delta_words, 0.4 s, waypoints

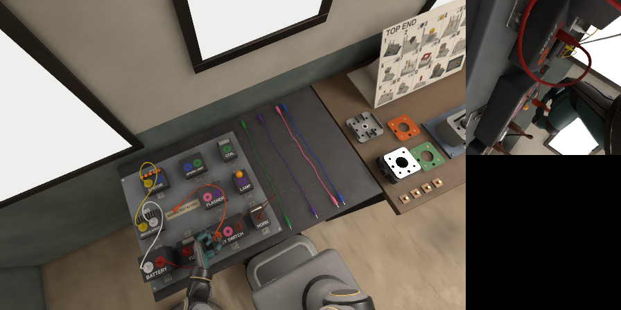R -101 817 49, 67 31 67, -71 3 70, 2, tips 15 28 91, 15 48 91, 6 38 54. Base. Camera 901, -6 93 36, 100 6 0

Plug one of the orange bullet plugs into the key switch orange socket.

R right 1 down 4 near 1 tipaway 0 close 2t500504499i501496498m500500500 B500500500
